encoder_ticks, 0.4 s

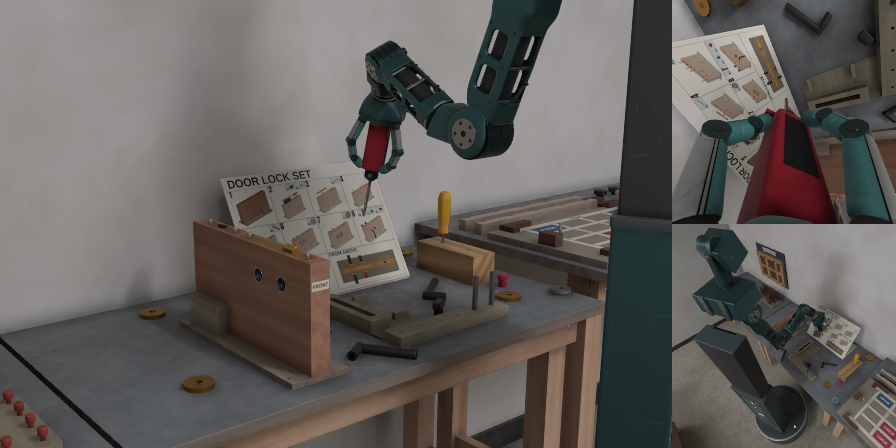R joints 25 13 109 -33 -82 -128, 465 -243 307, 24 -13 -96, -17 97 -17, 39, tips 0 -24 151, 27 16 151, -24 14 151. Torso joints 837. Base. Camera -226 1381 592, 42 -88 -23, -90 -43 0
2327,2195,3290,1676,1116,586,39,0,-24,151,27,16,151,-24,14,151,837,0,0,2048

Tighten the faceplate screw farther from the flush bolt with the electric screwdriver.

2332,2194,3297,1681,1115,581,24,0,16,122,-24,-12,105,25,-15,102,837,-4,0,2066
